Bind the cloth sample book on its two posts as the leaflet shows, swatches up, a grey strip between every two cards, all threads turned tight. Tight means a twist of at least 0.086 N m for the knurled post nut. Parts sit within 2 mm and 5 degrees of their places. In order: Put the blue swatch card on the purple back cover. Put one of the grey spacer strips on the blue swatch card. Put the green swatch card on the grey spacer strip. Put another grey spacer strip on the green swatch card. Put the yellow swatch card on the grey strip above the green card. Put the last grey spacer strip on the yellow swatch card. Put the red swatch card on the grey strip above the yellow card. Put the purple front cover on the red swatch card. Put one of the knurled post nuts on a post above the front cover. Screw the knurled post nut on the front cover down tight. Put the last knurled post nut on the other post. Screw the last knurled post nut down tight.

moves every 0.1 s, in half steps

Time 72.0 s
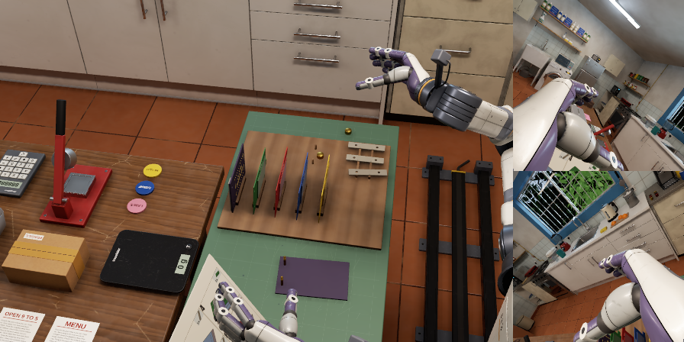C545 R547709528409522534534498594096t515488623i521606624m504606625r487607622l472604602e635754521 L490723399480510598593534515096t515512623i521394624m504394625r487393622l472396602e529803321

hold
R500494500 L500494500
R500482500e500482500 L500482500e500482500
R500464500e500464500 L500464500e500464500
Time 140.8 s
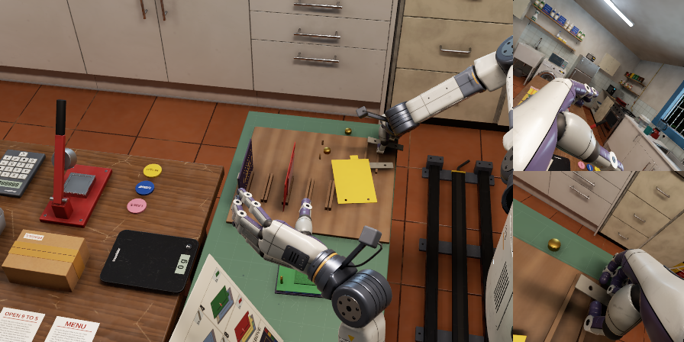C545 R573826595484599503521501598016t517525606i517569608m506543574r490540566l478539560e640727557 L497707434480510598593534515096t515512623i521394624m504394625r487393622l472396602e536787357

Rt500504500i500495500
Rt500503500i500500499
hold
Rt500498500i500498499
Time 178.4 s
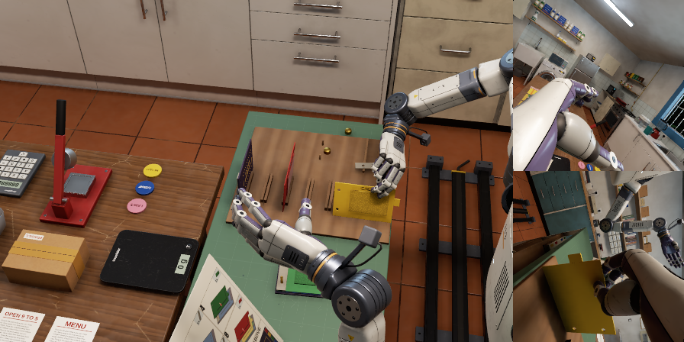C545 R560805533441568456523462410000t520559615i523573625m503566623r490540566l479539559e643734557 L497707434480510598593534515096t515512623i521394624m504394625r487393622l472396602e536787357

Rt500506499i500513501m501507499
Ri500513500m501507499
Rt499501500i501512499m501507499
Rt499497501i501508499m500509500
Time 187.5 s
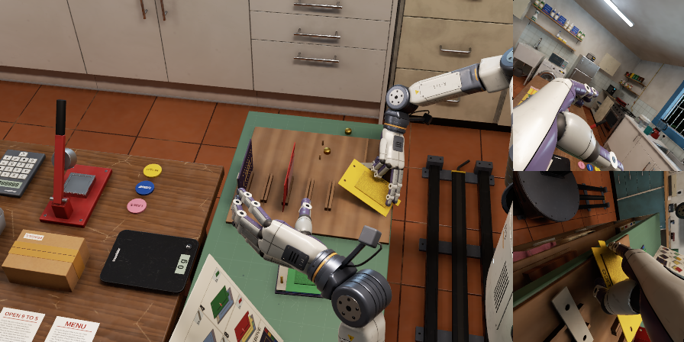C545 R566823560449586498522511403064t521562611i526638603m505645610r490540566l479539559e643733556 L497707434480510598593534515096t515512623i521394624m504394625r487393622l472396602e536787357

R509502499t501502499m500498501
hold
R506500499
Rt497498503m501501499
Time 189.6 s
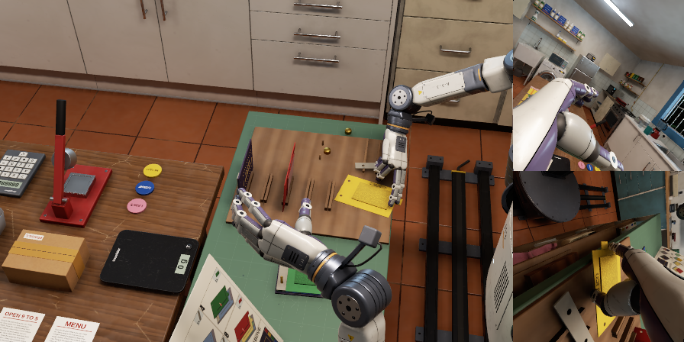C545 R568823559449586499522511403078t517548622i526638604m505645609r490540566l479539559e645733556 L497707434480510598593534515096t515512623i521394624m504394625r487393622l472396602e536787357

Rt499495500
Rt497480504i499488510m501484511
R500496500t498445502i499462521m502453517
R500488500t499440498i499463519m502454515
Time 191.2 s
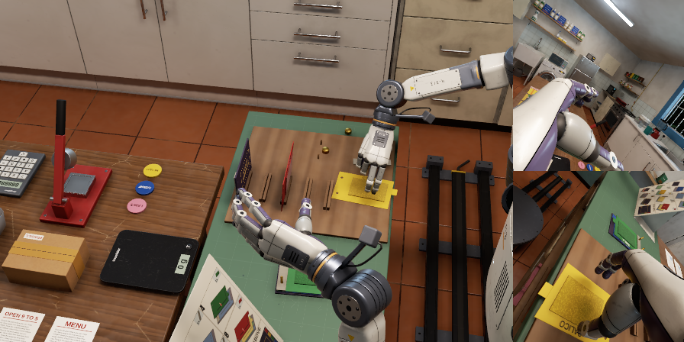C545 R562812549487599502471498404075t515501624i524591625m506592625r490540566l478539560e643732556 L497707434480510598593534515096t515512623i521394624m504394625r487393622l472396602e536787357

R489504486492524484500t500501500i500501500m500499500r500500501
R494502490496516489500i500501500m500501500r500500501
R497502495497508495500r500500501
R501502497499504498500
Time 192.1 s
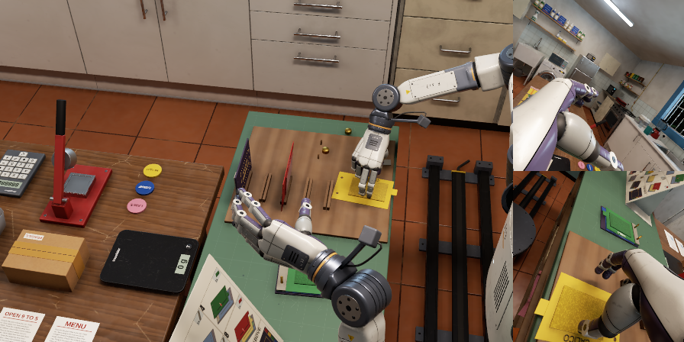C545 R561813546499600498456498410074t515502624i524591625m506591625r490540567l479539559e641732557 L497707434480510598593534515096t515512623i521394624m504394625r487393622l472396602e536787357

R496510509500494500500
R495518515500488500500
R491522520500484500500
R489526521500482500500
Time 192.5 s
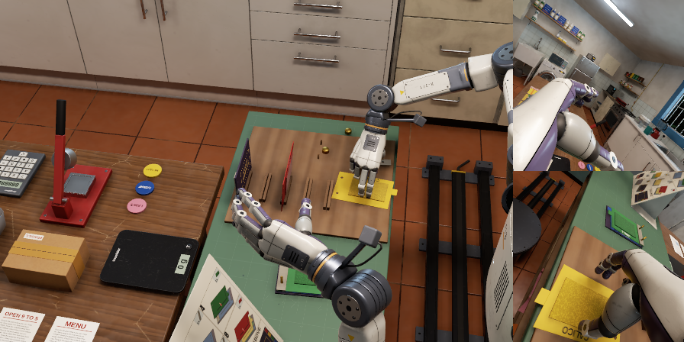C545 R559816549499600498463498407074t515502624i524591625m506591625r490540567l479539559e636733558 L497707434480511598593534515096t515512623i521394624m504394625r487393622l472396602e536787357

R491524517499486498500
R496522512500490500500
R497520507
R499516503502498499500
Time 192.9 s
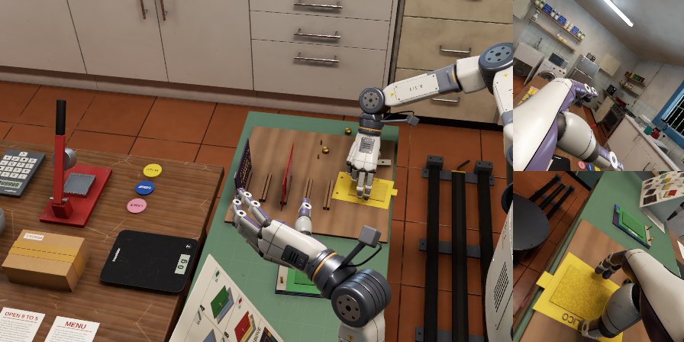C545 R558820551499600498470497405074t515502624i524591625m506591625r490540567l479539559e631735559 L497707434480511598593534515096t515512623i521394624m504394625r487393622l472396602e536787357

R500514500
R500510500
hold
hold
hold
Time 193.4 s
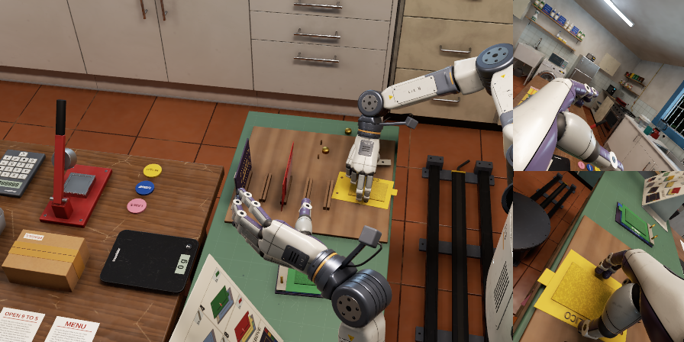C545 R558822551500600498470498404074t515502624i524591625m506591625r490540567l479539559e630735559 L497707434480510598593534515096t515512623i521394624m504394625r487393622l472396602e536787357

R500504500
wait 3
R500502500500500500500
hold
hold
Rt500506500i500495500m500495500
hold
R500504500t500501500
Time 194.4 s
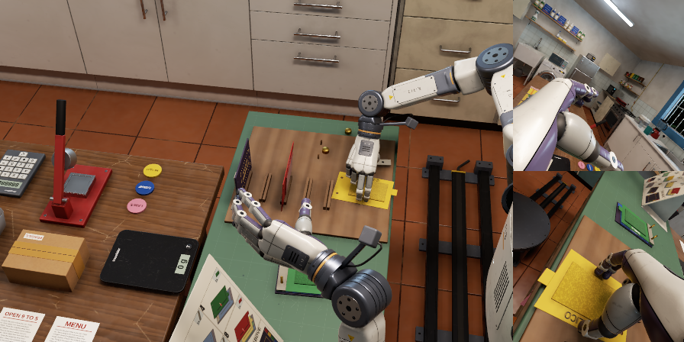C545 R558822552499600498470498404070t515503624i524588625m506589625r490540567l479539559e630735559 L497707434480510598593534515096t515512623i521394624m504394625r487393622l472396602e536787357

Ri500495500m500495500
R500504500m500495500
Ri500495500
Ri500495500m500495500
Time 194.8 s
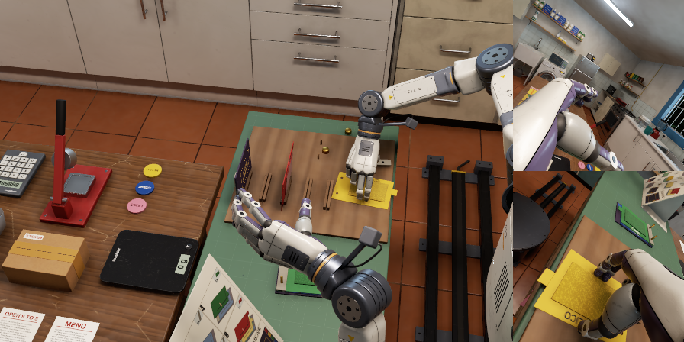C545 R558822551499600498470498405068t515502624i524585625m506585625r490540567l479539559e630735559 L497707434480510598593534515096t515512623i521394624m504394625r487393622l472396602e536787357

Rm500495500
Ri500495500
Rt500508501i500498500m500499500r500500499
Rt500511501m500499500r500500497l500500499
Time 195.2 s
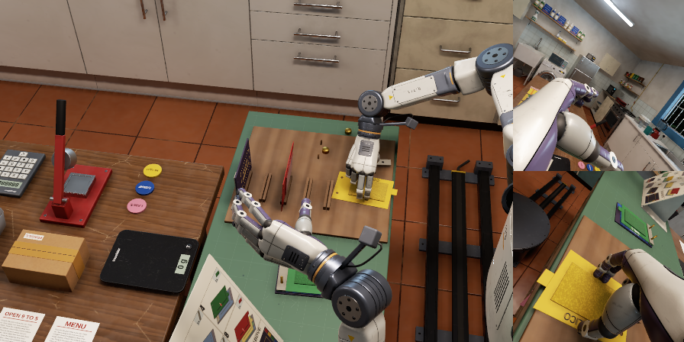C545 R558822551499600498470498405066t515501624i524583625m506583625r490540566l479539559e630735559 L497707434480510598593534515096t515512623i521394624m504394625r487393622l472396602e536787357

Ri500498500m500498500l500500498
Rt500511500i500496500r500500497l500500498
Rt500512500m500496500r500500497l500500498
Rt500513500i499495500m500495500l500501498
Rt500514500i499494500r500501498l500501498
Rt501516500m500494499r500501498l500501498
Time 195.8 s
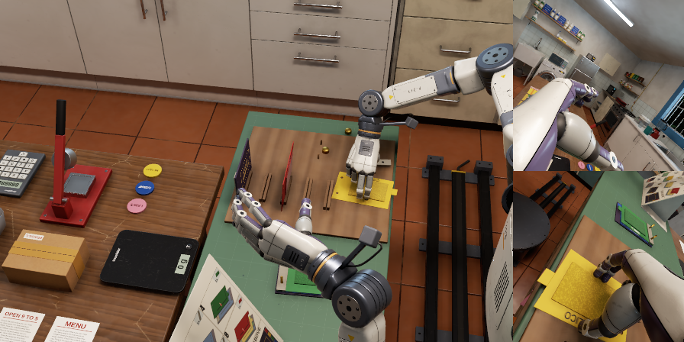C545 R558822552499600498470498405066t515503624i524584625m507583625r490540562l479540556e630735559 L497707434480510598593534515096t515512623i521394624m504394625r487393622l472396602e536787357

hold
Rt501518500i500493500m499493499r500501498l500501498
Rt501519499r499501498
Rt501521499i499492499m499493499r499501498l500501498
hold
Rt501523499i499492499m500492499r500501498
R500500500500500500500
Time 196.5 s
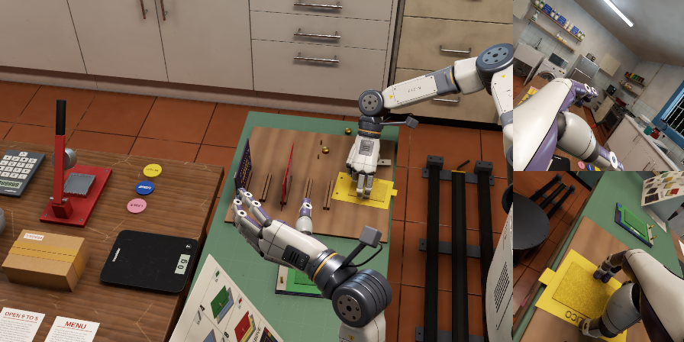C545 R558822552499600497470497405063t515504624i523581625m506583625r490542558l478541552e630735559 L497706434480510598593534515096t515512623i521394624m504394625r487393622l472396602e536787357

R500502500
R500506500502500499500
Rm500493499r500500499l500500499
R500506500t501510499
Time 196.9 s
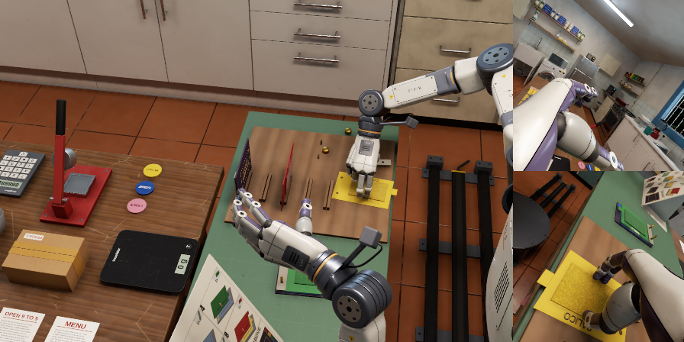C545 R558822551499600498470498405049t515516624i523578625m506581625r490543557l478541552e630735559 L497706434480510598593534515096t515512623i521394624m504394625r487393622l472396602e536787357

hold
R500504500
hold
R501502502
R501498502
R500492500
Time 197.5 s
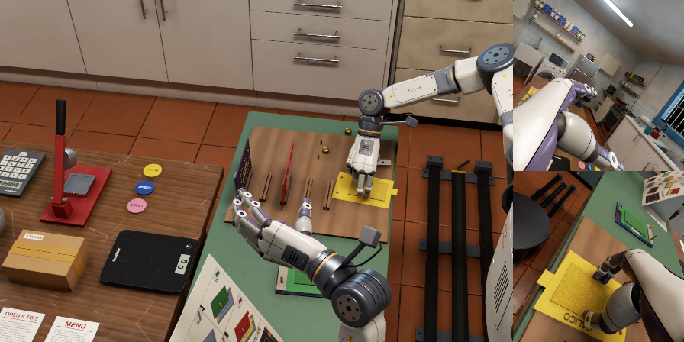C545 R558822552500600498470498404048t515516625i523578625m506581625r490543556l478541551e630735559 L497707434480511598593534515096t515512623i521394624m504394625r487393622l472396602e536787357

R500484500
R500474500
R500468500
R499466498
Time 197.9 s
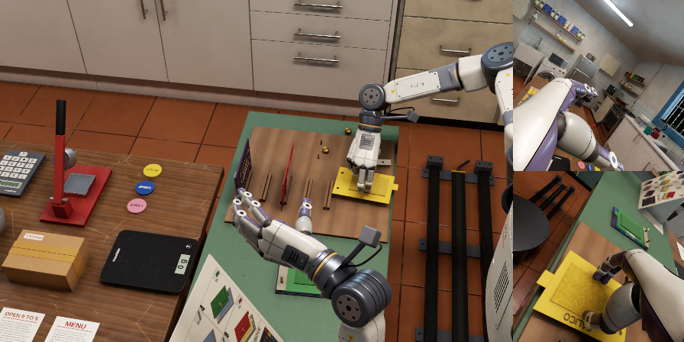C545 R558816551499600498470498404048t515516625i523578625m506581625r490543556l478541551e632734558 L497706434480510598593534515096t515512623i521394624m504394625r487393622l472396602e536787357

R500472500
R498482501
R500492500
R500496500
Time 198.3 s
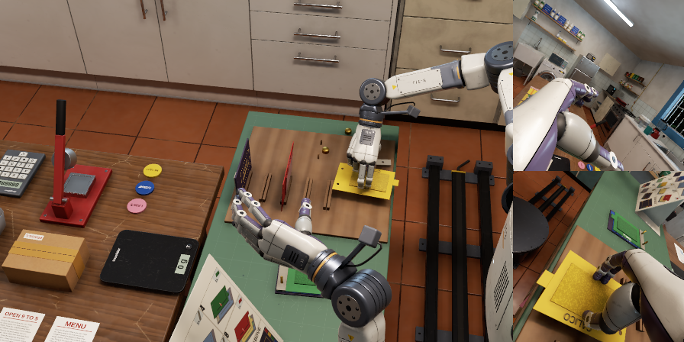C545 R558813551500600498470498404048t515516625i523578625m506581625r490543556l478541551e634734558 L497707434480510598593534515096t515512623i521394624m504394625r487393622l472396602e536787357

hold
hold
hold
R494500490
R487500478500498500500
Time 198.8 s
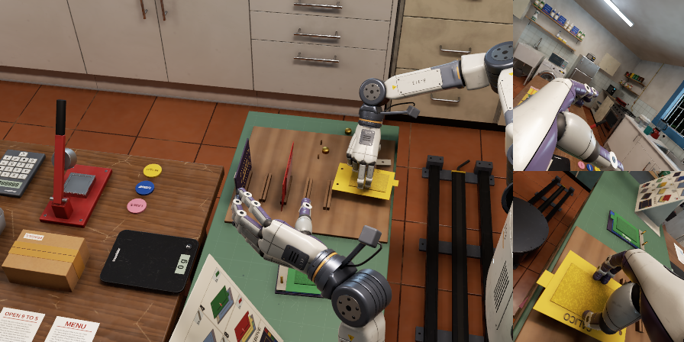C545 R557813550500600498471498404048t515516625i523578625m506581625r490543556l478541551e634734558 L497707434480511598593534515096t515512623i521394624m504394625r487393622l472396602e536787357

R474496457500496500500
R464492440502496499500
R456486426502496499500
R451482422500496500500
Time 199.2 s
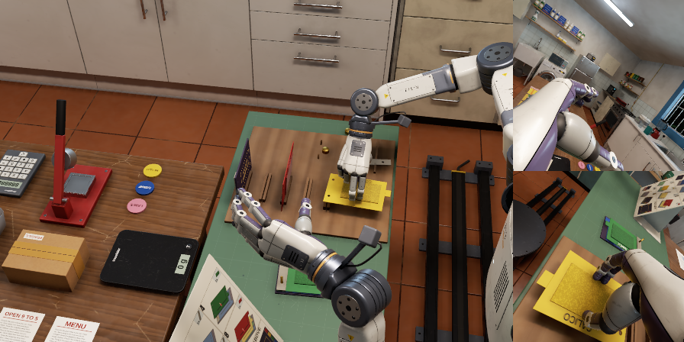C545 R550811538500600499473499404048t515516625i523578625m506581625r490543556l478541551e629734559 L497707434480511598593534515096t515512623i521394624m504394625r487393622l472396602e536787357

R450480418498494501500
R450478418501494502500
R450478418501494502500
R449480416500494500500e438498498
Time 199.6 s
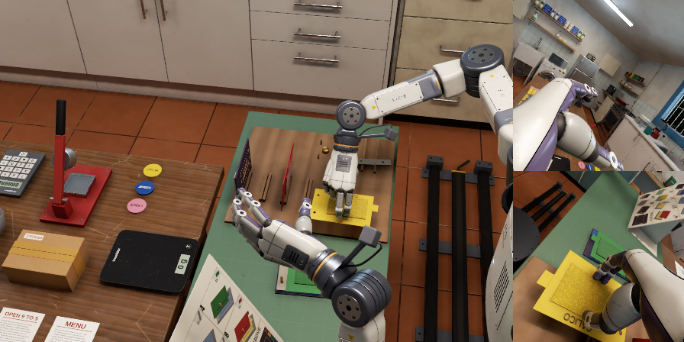C545 R540806521500600499478499403048t515516625i523578625m506581625r490543556l478541551e620736559 L497707434480511598593534515096t515512623i521394624m504394625r487393622l472396602e536787357

R450484418500496500500
R449486416500496500500
R450492418500494500500
R450498418
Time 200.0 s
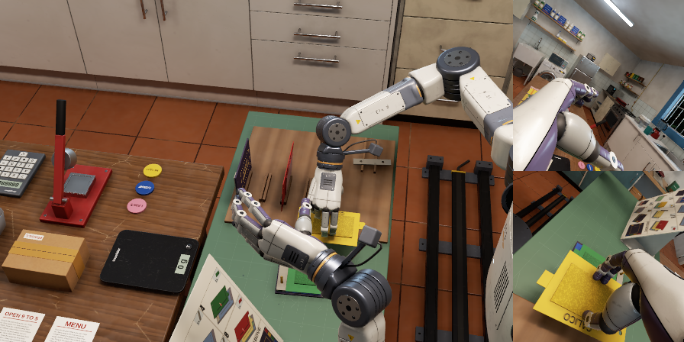C545 R529804504500600500481500402048t515516625i523578625m506581625r490543556l478541551e605736557 L497707434480511598593534515096t515512623i521394624m504394625r487393622l472396602e536787357

R450510418500494500500
R451518420498494501500
R455524425
R462526437501496502500
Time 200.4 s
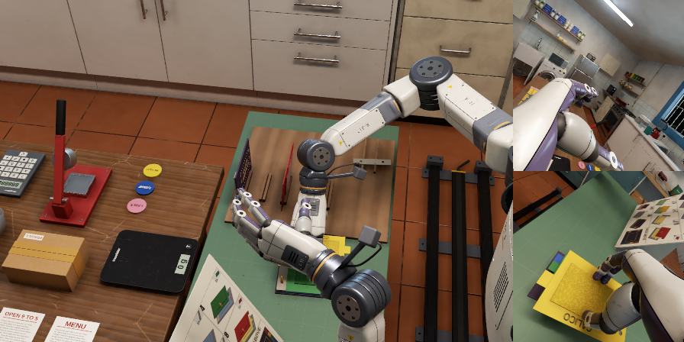C545 R519808487500600499484499401048t515516625i523578625m506581625r490543556l478541551e590738552 L497707434480511597593534515096t515512623i521394624m504394625r487393622l472396602e536787357

R472524454
R483516473
R492506486
hold
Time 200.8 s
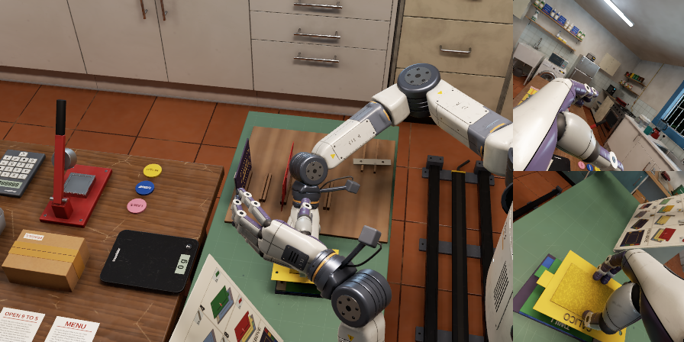C545 R516811482500600500486500401048t515516625i523578625m506581625r490543556l478541551e583740548 L497707434480511598593534515096t515512623i521394624m504394625r487393622l472396602e536787357

R500500500
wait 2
R503502501
R505506501
R510510501
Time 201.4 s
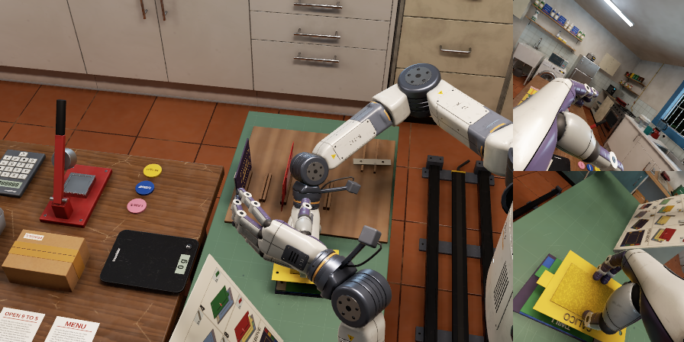C545 R516811482500600500486500401048t515516625i523578625m506581625r490543556l478541551e583740548 L497707434480510598593534515096t515512623i521394624m504394625r487393622l472396602e536787357

R512512500502498499500
R512512500e497494499
R507508500e497494499
Re500498500
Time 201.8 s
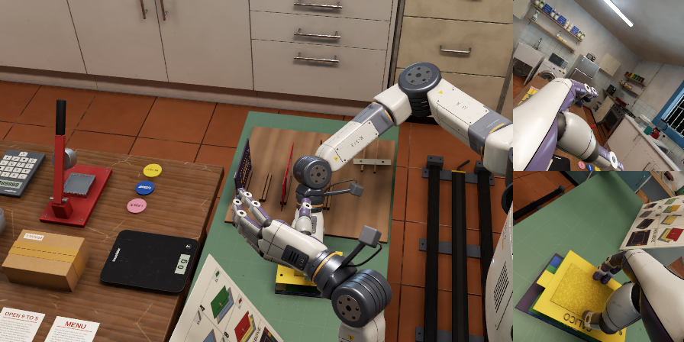C545 R519814482500600501486501401048t515516625i523578625m506581625r490543556l478541551e583740549 L497707434480511598593534515096t515512623i521394624m504394625r487393622l472396602e536787357

R502500499
hold
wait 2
R500500500
R500502500
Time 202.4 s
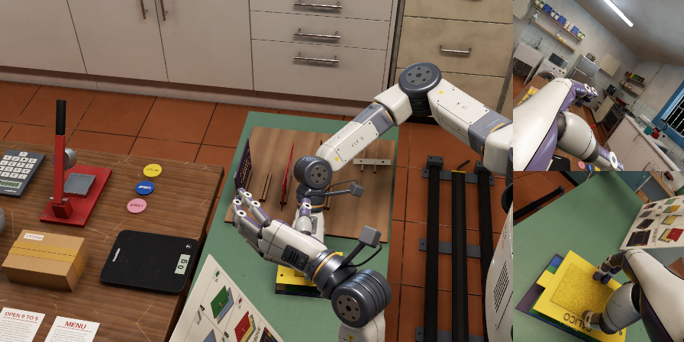C545 R519814482500600500486501401048t515516625i523578625m506581625r490543556l478541551e583740549 L497707434480511598593534515096t515512623i521394624m504394625r487393622l472396602e536787357

R500506500
R500508500
R500510500
R500510500
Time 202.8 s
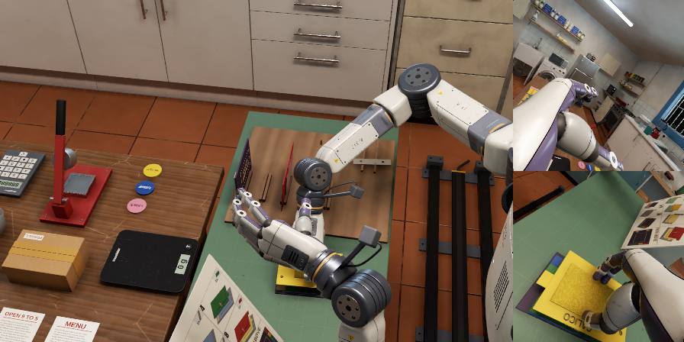C545 R519816482500600500486500401048t515516625i523578625m506580625r490543556l478541551e583741549 L497707434480511598593534515096t515512623i521394624m504394625r487393622l472396602e536787357

R500510500
R500510500
R500512500
R500512500
